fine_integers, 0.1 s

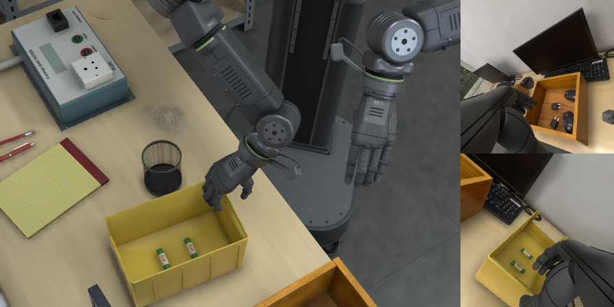R 567 -78 152, -3 4 -100, 60 -80 -5, 40, tips 13 13 104, 18 65 105, 3 66 105, -10 66 102, -23 67 92. L 578 119 391, 0 0 -100, -100 0 0, 81, tips 13 10 103, 18 -89 104, 3 -89 105, -11 -90 102, -24 -88 86. Camera 1283 31 1358, -56 -9 -82, -22 98 4
56742,-7785,15215,-29367,-9818,243,3951,1259,1319,10426,1763,6509,10546,342,6551,10507,-1044,6600,10233,-2297,6742,9157,57809,11873,39055,22219,-22196,-20,8060,1264,1031,10331,1775,-8900,10427,333,-8949,10526,-1056,-9014,10209,-2367,-8786,8575

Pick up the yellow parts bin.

56765,-7777,13945,-29375,-9824,251,3949,1263,1364,10455,1760,6527,10548,339,6487,10515,-1047,6583,10231,-2296,6746,9155,57832,11880,39044,22227,-22203,-16,8060,1264,1031,10331,1775,-8900,10427,333,-8949,10526,-1056,-9014,10209,-2367,-8786,8575
